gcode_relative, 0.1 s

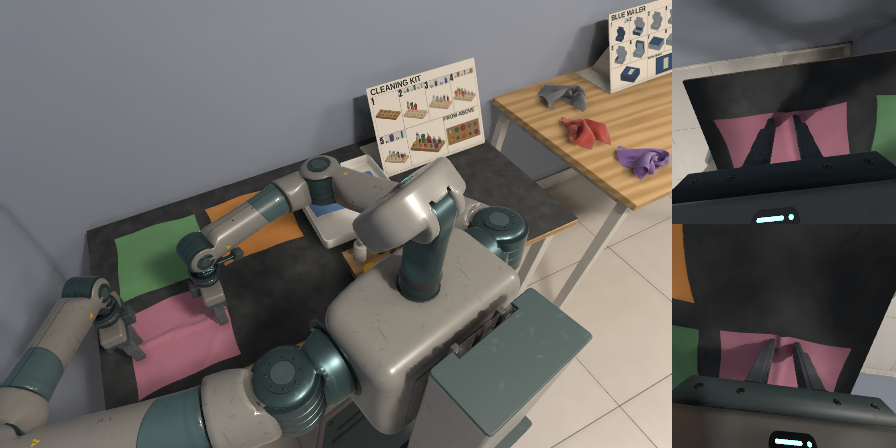R 483 239 814, 1 3 -100, -98 19 0, 34. L 522 450 814, -1 -3 -100, 98 -18 0, 34. Base. Camera -184 315 1810, 55 -38 -75, -60 -80 -4

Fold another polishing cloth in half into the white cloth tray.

T1 G91 G1 X0.0 Y0.0 Z0.0 A0.0 B0.0 C0.0 S28.7
T2 G91 G1 X-0.2 Y-0.3 Z0.4 A-0.2 B0.1 C-0.2 S28.5
